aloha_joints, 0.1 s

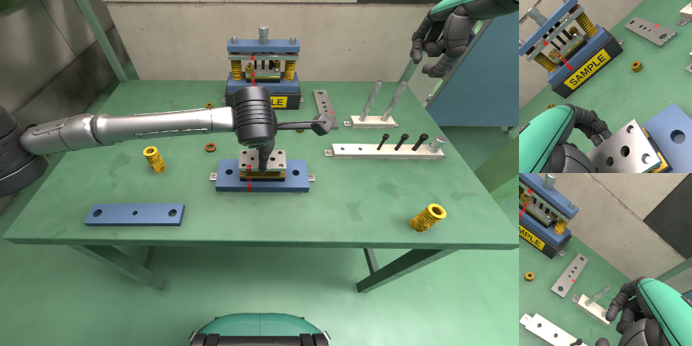R joints 119 72 -93 112 78 -76 43, 523 -286 267, 1 0 -100, 100 -2 1, 11, tips 17 28 106, 18 65 108, 7 44 74, -10 40 66, -22 39 59. L joints 85 28 -87 112 -139 87 -96, 483 -7 80, 0 1 -100, -100 1 0, 52, tips 15 -12 124, 23 -79 125, 6 -79 125, -10 -42 56, -22 -41 51. Torso joints 235. Base. Head 0 44. Camera 139 0 459, 62 0 -79, 0 -100 0
[1.484, 0.484, -1.521, 1.958, -2.418, 1.526, -1.684, 0.54, 0.015, -0.012, 0.124, 0.023, -0.079, 0.125, 0.006, -0.079, 0.125, -0.010, -0.042, 0.056, -0.022, -0.041, 0.051, 2.084, 1.249, -1.616, 1.951, 1.367, -1.327, 0.744, 0.12, 0.017, 0.028, 0.106, 0.018, 0.065, 0.108, 0.007, 0.044, 0.074, -0.010, 0.040, 0.066, -0.022, 0.039, 0.059, 0.235, 0.000, 0.000, 0.000, 0.001, 0.771]

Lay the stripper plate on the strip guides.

[1.478, 0.485, -1.528, 1.955, -2.427, 1.518, -1.681, 0.39, 0.017, -0.045, 0.117, 0.023, -0.061, 0.122, 0.005, -0.062, 0.121, -0.011, -0.042, 0.056, -0.021, -0.041, 0.051, 2.084, 1.248, -1.616, 1.951, 1.366, -1.327, 0.745, 0.12, 0.017, 0.028, 0.106, 0.017, 0.066, 0.108, 0.007, 0.044, 0.073, -0.010, 0.040, 0.066, -0.021, 0.039, 0.059, 0.235, 0.000, 0.000, 0.000, 0.001, 0.771]
